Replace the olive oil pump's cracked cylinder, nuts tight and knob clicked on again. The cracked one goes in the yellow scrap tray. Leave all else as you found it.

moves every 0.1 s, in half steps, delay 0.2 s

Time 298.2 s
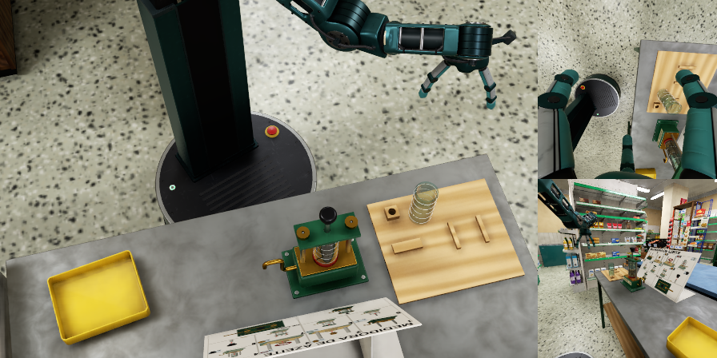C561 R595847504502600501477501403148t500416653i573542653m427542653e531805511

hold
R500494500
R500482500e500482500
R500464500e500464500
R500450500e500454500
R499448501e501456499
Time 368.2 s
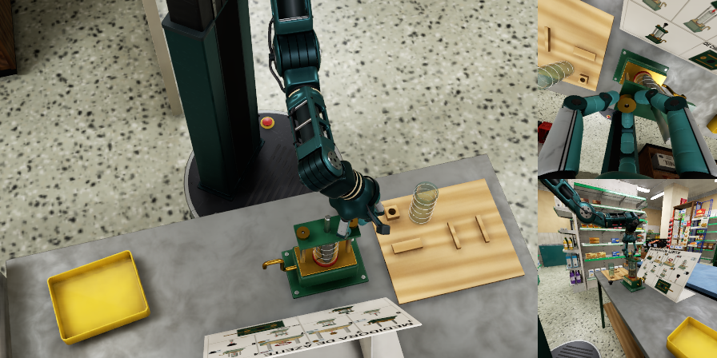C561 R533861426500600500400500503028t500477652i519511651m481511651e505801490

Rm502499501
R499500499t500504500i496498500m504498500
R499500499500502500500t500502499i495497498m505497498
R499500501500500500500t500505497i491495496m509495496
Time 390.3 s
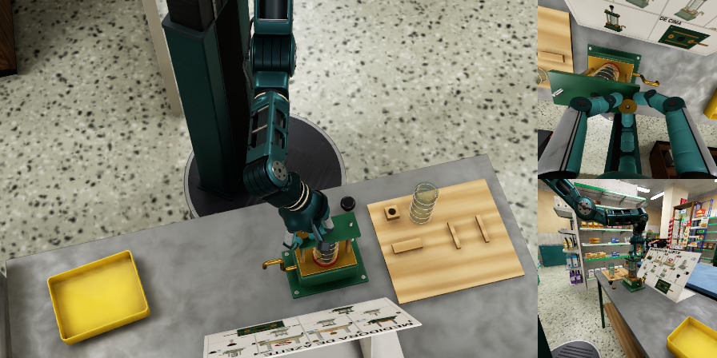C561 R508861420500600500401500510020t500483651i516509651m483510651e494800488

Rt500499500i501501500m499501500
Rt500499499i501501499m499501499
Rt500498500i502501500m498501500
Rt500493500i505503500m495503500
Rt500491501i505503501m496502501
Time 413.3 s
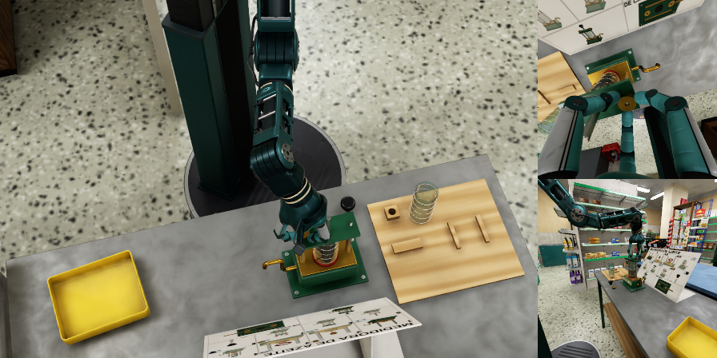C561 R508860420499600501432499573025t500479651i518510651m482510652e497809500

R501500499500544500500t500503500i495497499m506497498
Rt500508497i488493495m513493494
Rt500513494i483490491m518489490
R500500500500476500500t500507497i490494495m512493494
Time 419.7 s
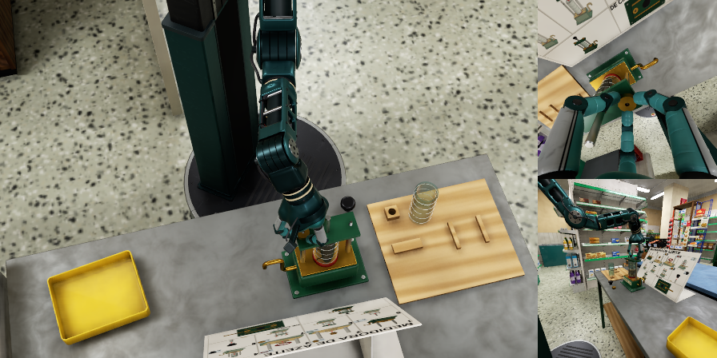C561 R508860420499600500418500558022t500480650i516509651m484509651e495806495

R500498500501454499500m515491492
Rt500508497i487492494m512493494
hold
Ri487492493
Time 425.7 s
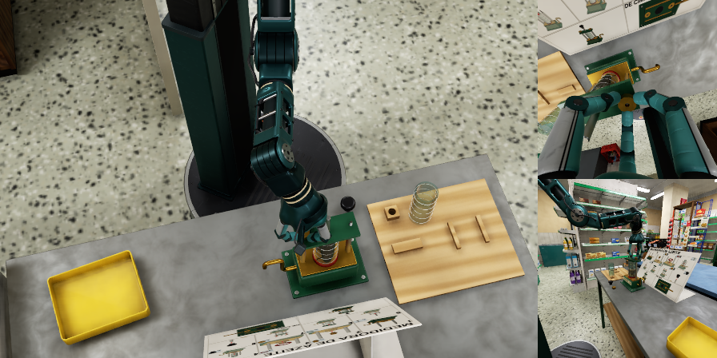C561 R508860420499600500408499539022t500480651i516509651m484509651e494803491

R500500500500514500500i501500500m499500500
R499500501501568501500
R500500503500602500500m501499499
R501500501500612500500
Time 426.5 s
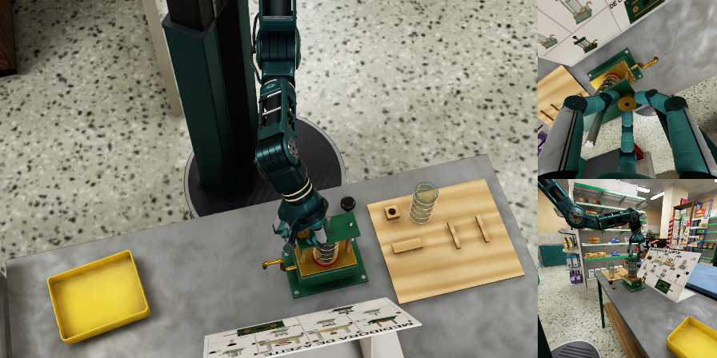C561 R508860420500600501440499580025t500478651i518510651m483510651e497809499

Rt500508497i488493494m511493495
R499500499499502501500t500514494i482490490m517490490
R499500499499478501500t500509496i486492493m514492492
R500498500501432501500t500507497i489494495m511494494
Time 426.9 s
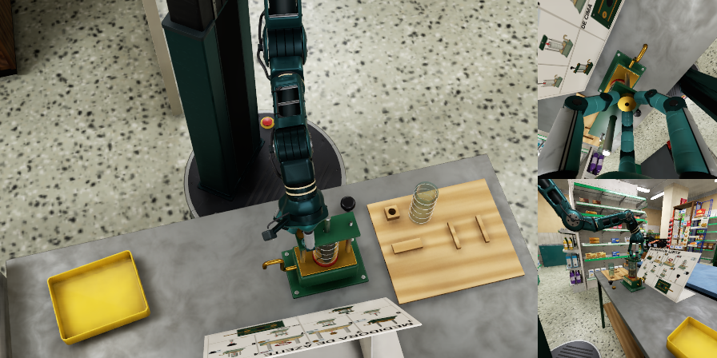C561 R508860421500600500476500597022t500480651i516509651m484509651e499811503

R500498497501398501500t500508496i488493493m512493493
R500500497500386500500t500510495i486492492m514492492
R499498499500386497500t500511495i485491491m515491491
R501498499500386497500
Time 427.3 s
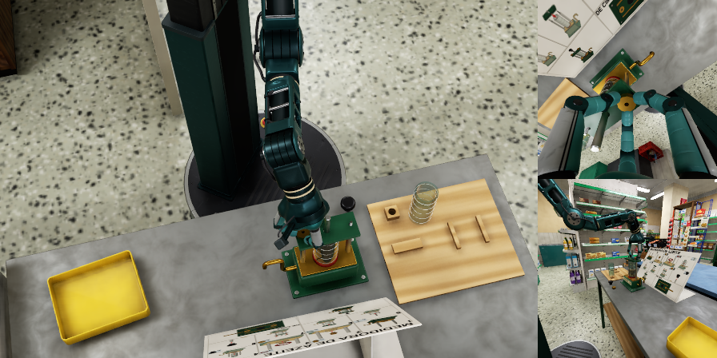C561 R508860421499600501432499573021t500480651i516509651m484509651e496808498

R501498499500410497500
R503498500500454497500
R503498500
hold
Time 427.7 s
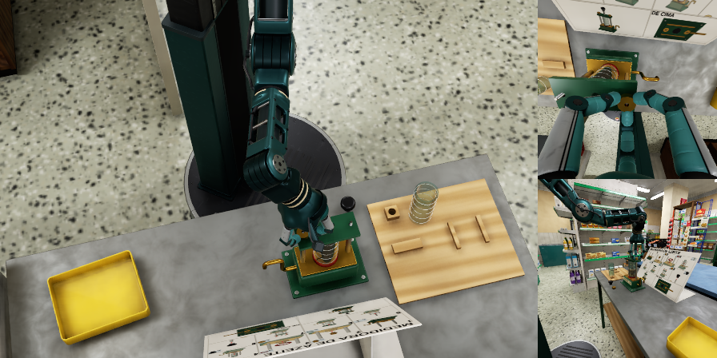C561 R507860420500600500401500516021t500480650i516509651m484509651e494801489

hold
Rt500505498i492496496m508496496
R504498498501510501500t500499500i499500500m501500500
R504498498500548503500i501500500m499500500
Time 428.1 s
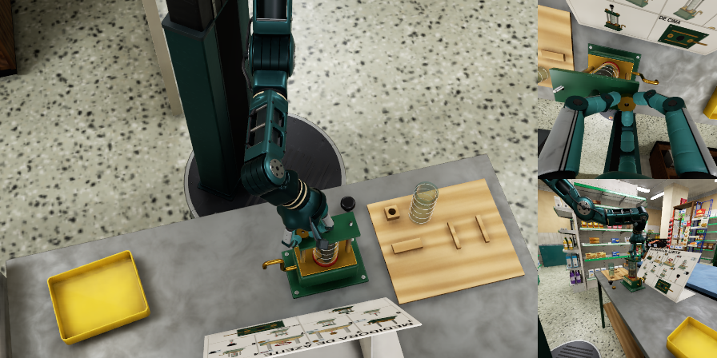C561 R507860420501600500400501510021t500480651i516509651m484509651e493800488

R503498500499588501500m501500500
R503500503500610500500t500501500i499500500
R501500501500614500500
R501500501500614500500i498499499m502499499
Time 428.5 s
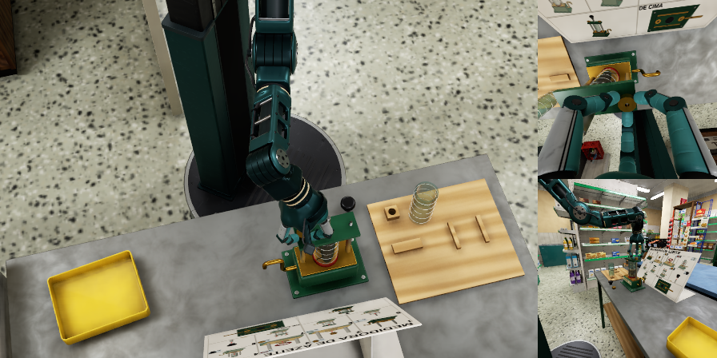C561 R508860420500600501419499558025t500478651i518510651m482510652e495807496

R501500501499608501500t500499501i498499500
R501500499497568500500t500505498i492495496m509495496
R501500499t500511495i485492492m515491492
R500500500499504501500t500510496
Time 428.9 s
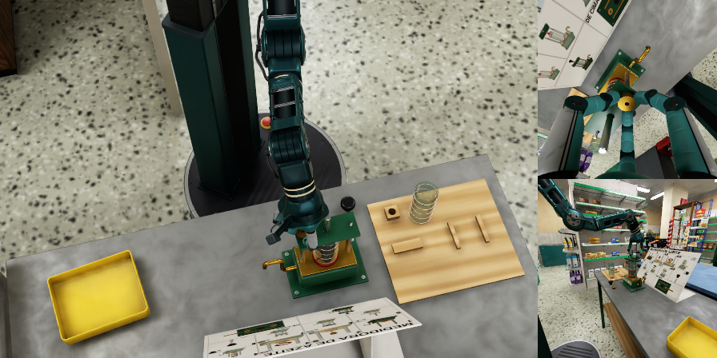C561 R508860420500600501472499596025t500478651i518510652m483510651e499811502

R500500500500494503500t500506498i488493495m511494495
R500500500501456501500
R500500500500414500500
R500500500500392500500t500507497i487493493m511494494
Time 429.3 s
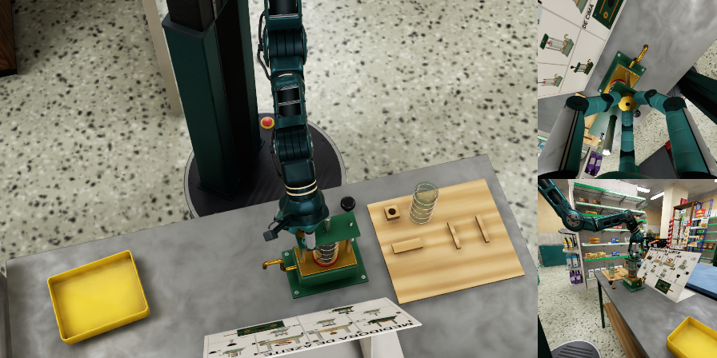C561 R508860420500600501464499593022t500480651i517510652m485509651e499811502

R499500499500386500500t500508496i485492492m513493493
R499502499501384499500t500510496i483491491m515492492
R500500497500394497500t500508497i487492493m512493494
R501500499500434497500t500502499i496497498m504498498
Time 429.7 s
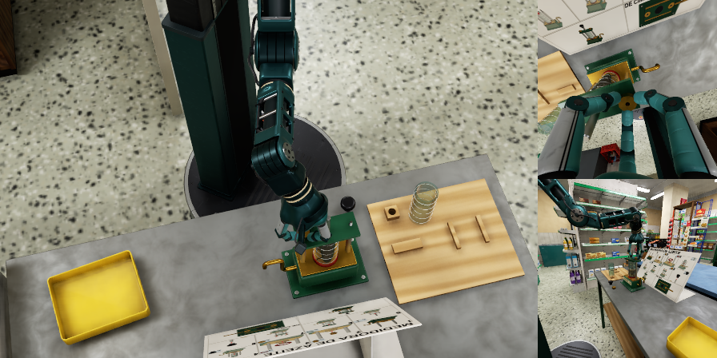C561 R508860421499600500413499549021t500480651i517510652m485509651e496807496

R501500499500484500500t500499500i501500500m499500500
R501500499500542500500t500498500
R501502499500586500500t500499500
R501502501500608500500
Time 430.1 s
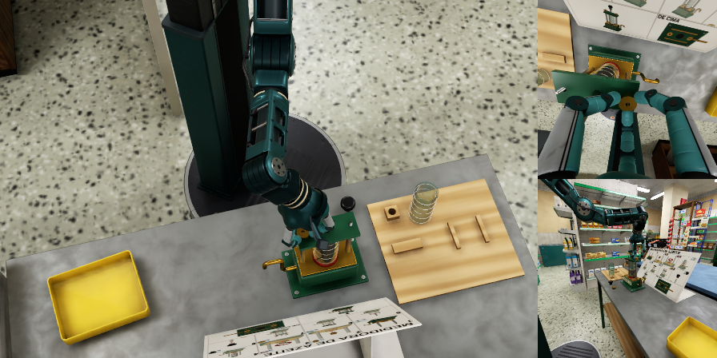C561 R508860420500600500403500523025t500479651i518510652m482510652e494802490

R501500501499614501500
R501500501499616501500t500501500
R500500500499606501500t500500502i501500501m499501501
R500500497499566501500t500500501i497498499m502499500
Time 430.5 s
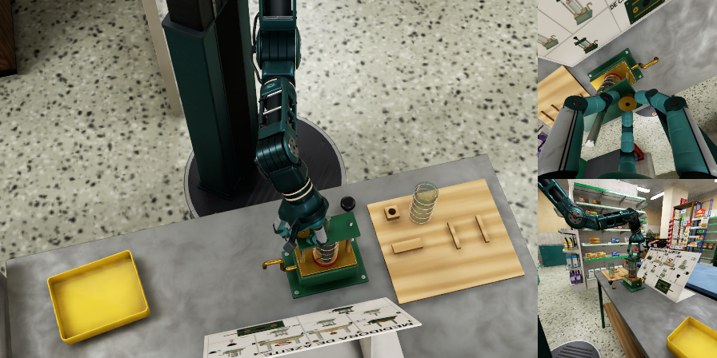C561 R508860421500600501449499586025t500478651i519511652m483510651e498810501

Rt500506497i489494495m509495496
R500500500500506500500t500511494i482490490m516491491
R500500500500494500500t500512494i481489490m517490490
R500498500500456500500t500506497i488493494m511494494
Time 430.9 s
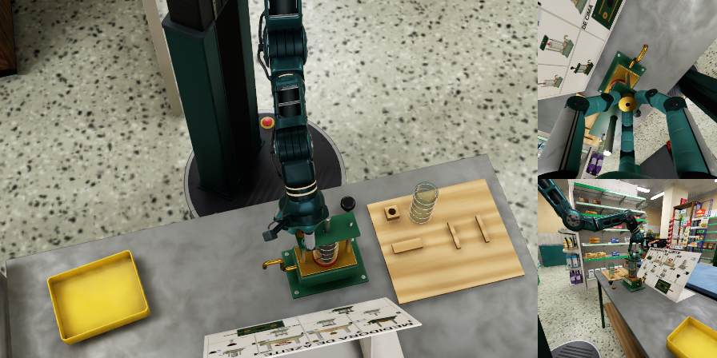C561 R508860420500600500476500597022t500481651i518510652m484509651e499811503

R500498500499414501500m510494495
R500498500500390500500
R500498500500386500500t500508497i487492493m512493494
R501498499500386500500t500509496i485491492m513492493
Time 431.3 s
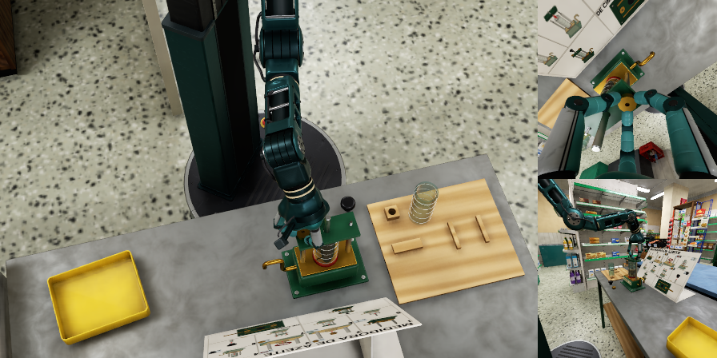C561 R508860420499600500440499580022t500480651i517510652m484509651e498810501

R501498499500392497500t500508497i488493494m511494494
R501498499500432497500t500502499i496498498m504498498
R501498499500484500500t500499500i501500500m499500500
R501498499500542500500
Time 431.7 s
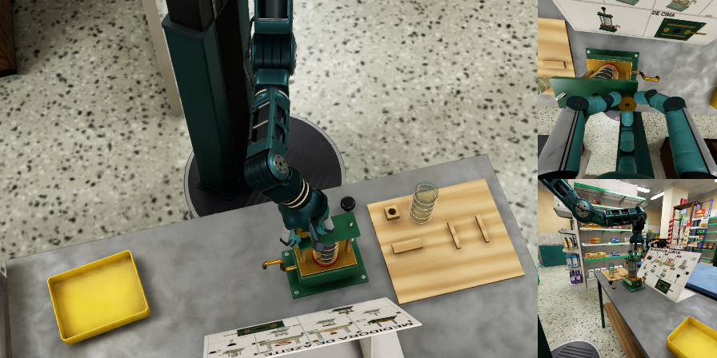C561 R508860420500600500401500512022t500481651i517510652m484509651e494801489

R500500500500586500500
R501500501500608500500
R501500501499614501500m502499499
R500500500499616501500
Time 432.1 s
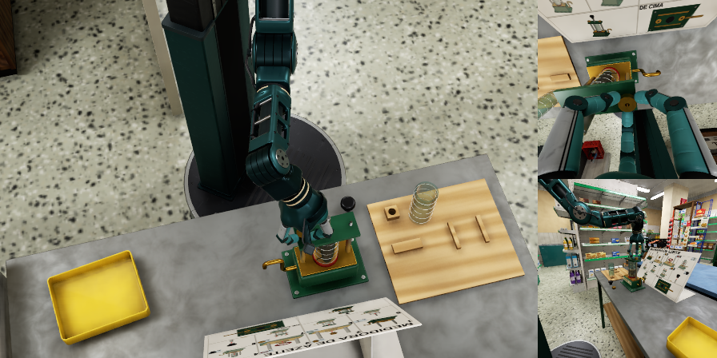C561 R508860420500600501413500549025t500479651i518511652m482510652e494804493

R500502500500606500500t500497502i501500501m498501501
R501500499497566500500t500502499i494496497m505497498
R501500499499524501500t500508497i487492494m513493494
Rt500514494i481489490m518490490
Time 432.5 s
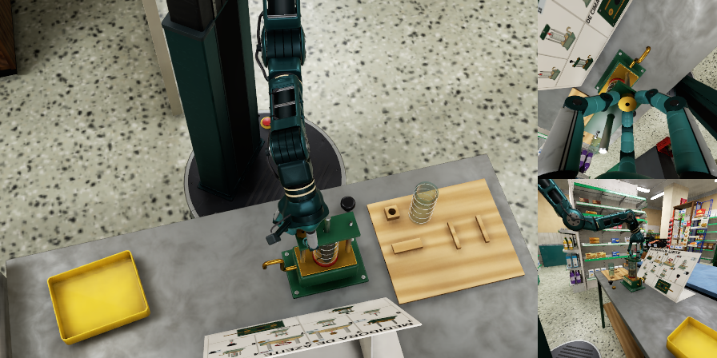C561 R508860420501600500474500597027t500478652i519511652m482510652e499811502

R500500500500494500500t500509497i485492493m514492493
R499500501500456500500t500506498i488493494m511494495
R499500501500414500500
R499500501500392500500t500507497m511494494
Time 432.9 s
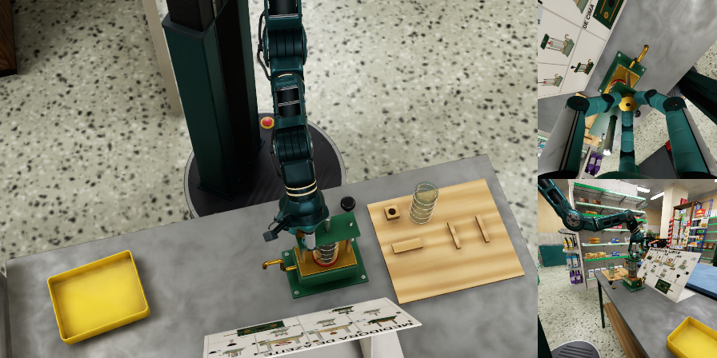C561 R508860420500600500465500593022t500481651i517510651m484509651e499811502

R500500500500386500500t500508496i485492492m513493493
R500500500500384500500t500510495i484491491m515492492
R500500500501392499500t500508497i487493493m512493494
R500500500501432499500t500502499i495497498m504498498
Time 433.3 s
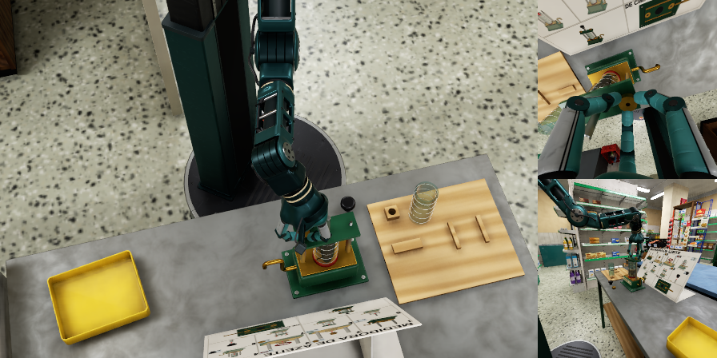C561 R508860420499600500413499549021t500481651i517510651m484509651e496807496

R499500499501484499500t500499500i501500500m499500500
R499500499500542500500t500498500
R500500500500586500500t500499500
R501500501500608500500
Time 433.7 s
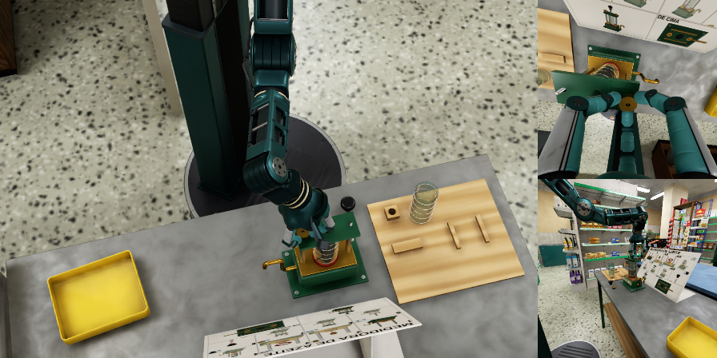C561 R508860420500600500403500523025t500479651i518510652m482510651e494802490

R501500501500614500500t500501500
R501500501500614500500
R501500499499606501500t500497502i499500501m498501501
R501500499497566500500t500500501i498499500m501499500
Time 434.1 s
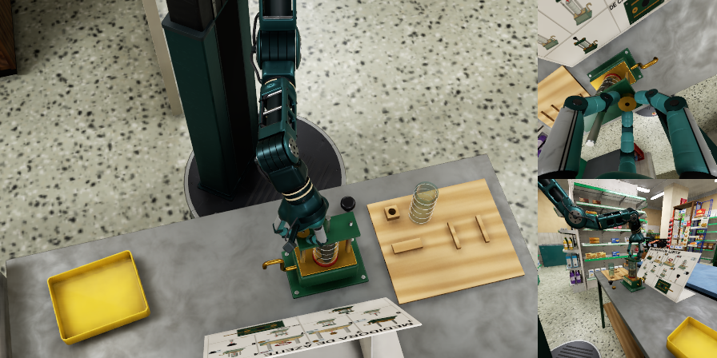C561 R508860420500600501449499586026t500478651i518511652m482510651e498810501

Rt500506498i491495496m508495497
R500502503500504500500t500513494i483490491m516491492
R501502501501494501500t500513494i482490490m517490491
R501500501501456501500t500506497i489493494m511494494
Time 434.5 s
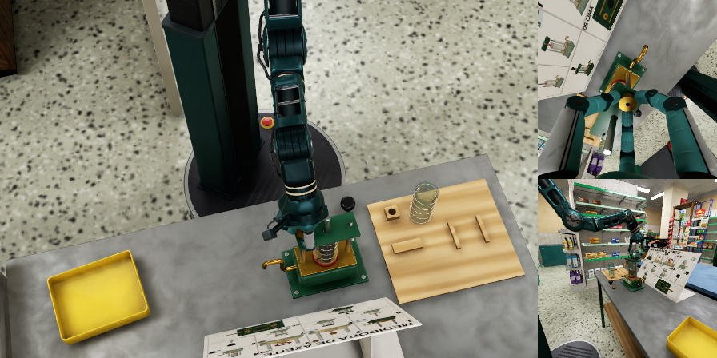C561 R508860420500600500476500597023t500480651i518510652m483510652e499811503

R501500501501414501500
R500500500500390500500t500507497i488493494m511494494
R500500500501386499500t500509496i486492492m513493493
R500500500500386497500t500510495i484491491m514492492
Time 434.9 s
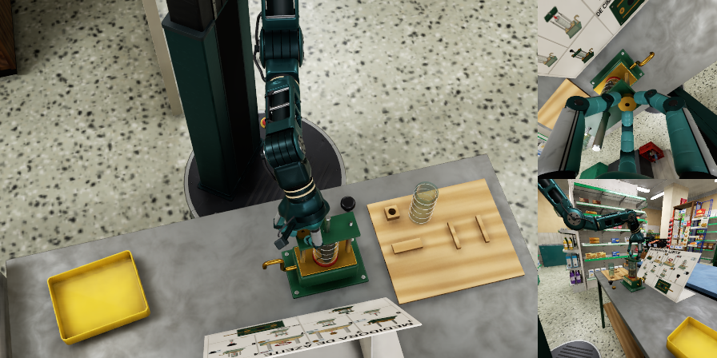C561 R508860420499600500432499573022t500481651i517510652m484509651e497809499

R500500500500392497500i483490490m515491491
R503498500500430497500i484490491
R503498500500474500500
hold
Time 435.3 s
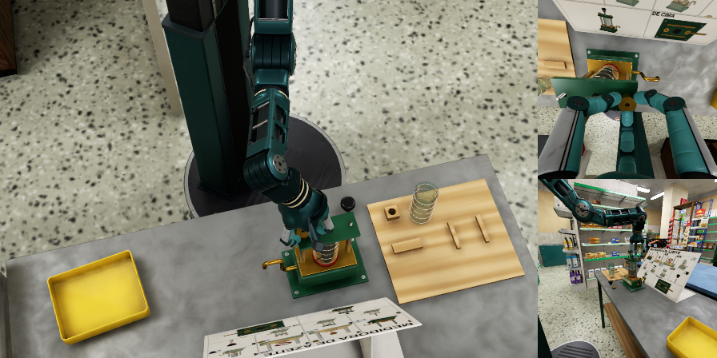C561 R508860420500600500401500514021t500481650i517510651m484509651e494802490

hold
R501500501500502500500t500507497i487493494m512493494
R501500501500510500500t500502499i496497498m504498498
R500500500500548500500t500499500i501500500m499500500
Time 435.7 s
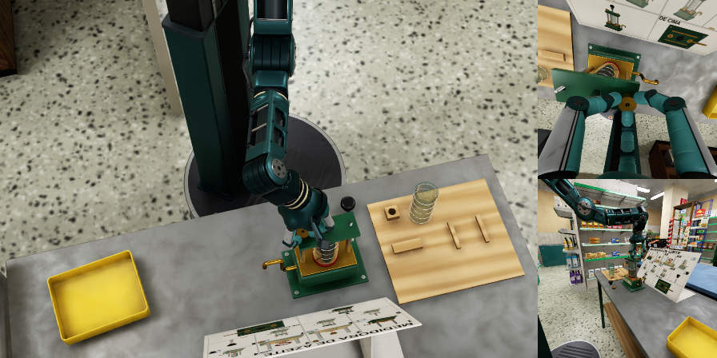C561 R508860420500600500400500510022t500481650i517510651m484509651e494800488

R500502500500588500500
R501502501499610501500
R501500501499614501500
R501498499499614501500
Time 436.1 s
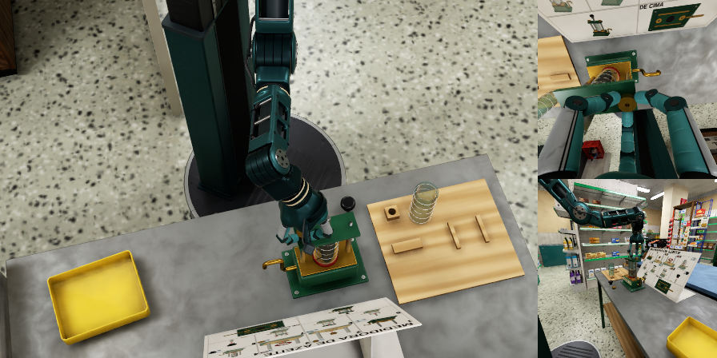C561 R508860421500600501419499558025t500479651i518511652m482510651e495807496

R500500497499606501500t500497502i501501501m500500502
R499500499497568500500t500499500i498499499m501500500
Rt500505498i491495496m508495496
Rt500512495i483490491m515491491
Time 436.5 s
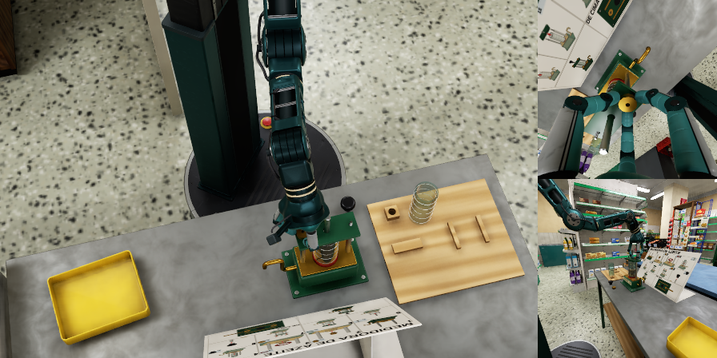C561 R508860420500600500475500597027t500477652i520511652m482510652e499811503

R503498500500494500500t500513495i483490491m517490491
R503498500501456501500t500511495m516491491
R500498500501412501500
R500498500500390500500
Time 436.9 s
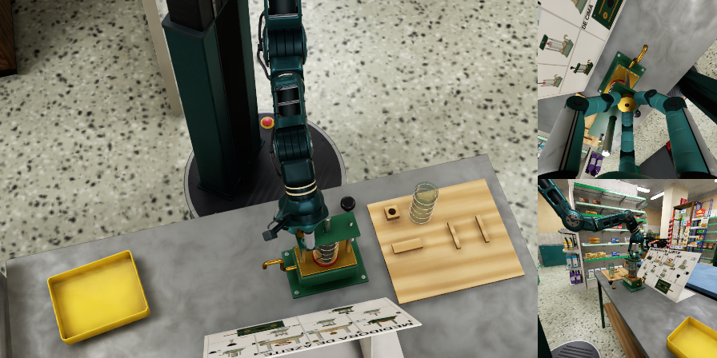C561 R508860420500600500472500596022t500481651i517510651m484509651e499811503

R500498500500386497500
R501498499500386497500
R501498499500394500500t500508497i488493494m511494494
R503498500500432500500t500503499i496498498m504498498
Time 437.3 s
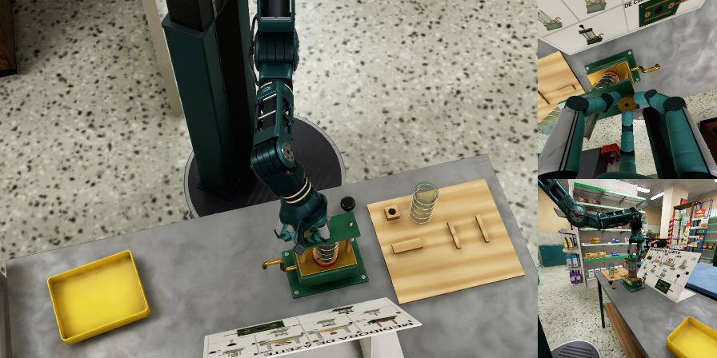C561 R508860420500600500408500540021t500481651i517510651m484509651e495805493

R503498500501482499500t500499500i501500500m499500500
R501498501500542500500
R500500500500588500500
R501500501500610500500
